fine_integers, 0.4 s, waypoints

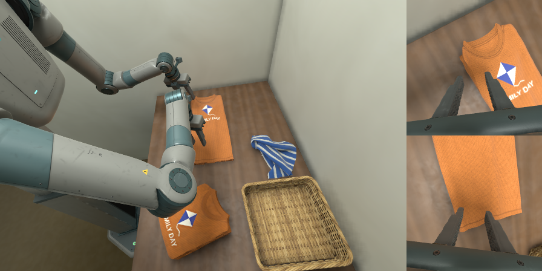R 485 -21 89, 15 -6 -99, 82 -55 16, 46. L 512 304 92, 27 11 -96, 82 -55 17, 47. Base. Camera 457 -519 764, 7 61 -79, 96 -27 -12
48516,-2130,8890,26589,14138,1545,4603,51209,30449,9175,27009,14717,4565,4652,0,0,0

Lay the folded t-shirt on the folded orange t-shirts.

54857,3046,11308,29502,8028,997,4903,50545,24534,11516,29681,8255,4351,4651,0,-1,-2
